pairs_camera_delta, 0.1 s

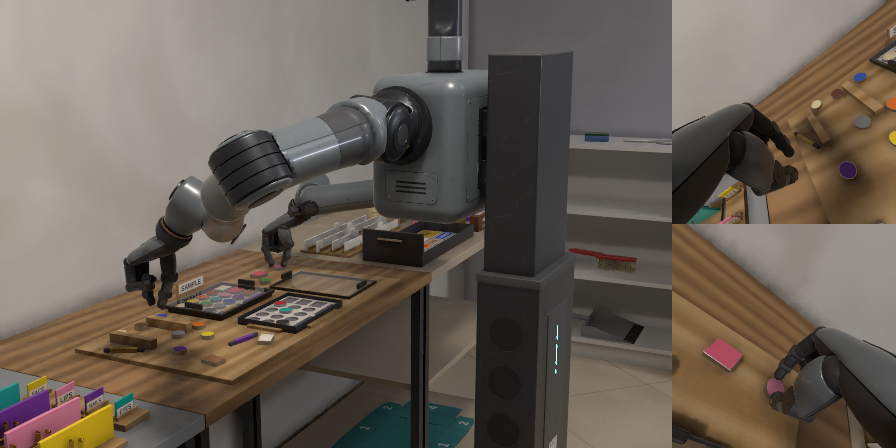R -147 94 2302, 1 98 22, -84 -11 53, 7, tips 17 30 123, 25 62 125, 6 44 75, -13 40 66. L -331 138 1649, 1 98 22, 91 9 -42, 3, tips 17 -32 124, 25 -60 125, 6 -44 75, -13 -40 67. Base. Camera 611, -1 -98 -21

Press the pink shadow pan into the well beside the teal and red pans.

R: position x=+1 y=+2 z=+0 rotation rx=-0.1 ry=+0.0 rz=-0.1 grip=-3 thumb thumb_x=+0 thumb_y=+3 thumb_z=+0 index index_x=+0 index_y=-3 index_z=+0 middle middle_x=+0 middle_y=+0 middle_z=+0 ring ring_x=+0 ring_y=+0 ring_z=-1 | L: position x=+0 y=+0 z=+0 grip=-1 thumb thumb_x=+0 thumb_y=+0 thumb_z=+0 index index_x=+0 index_y=+1 index_z=+0 middle middle_x=+0 middle_y=+0 middle_z=+0 ring ring_x=+0 ring_y=+0 ring_z=+0 | base forward=+0 left=+0 turn_left=+0.0
